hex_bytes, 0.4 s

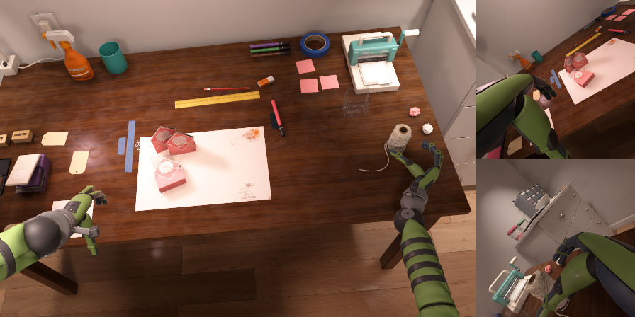R 439 1081 647, -21 17 96, 98 0 21, 91, tips 15 -13 144, 23 92 144, 6 93 143. L -424 933 369, 0 100 0, 6 0 -100, 118, tips 15 27 141, 23 -110 144, 6 -110 144. Camera 1158, -7 86 51, 100 8 0

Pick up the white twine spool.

753809A339FD80E79F53F8018218107FF7D18007FF7E2800800800800800800800000800800800800800800800800800
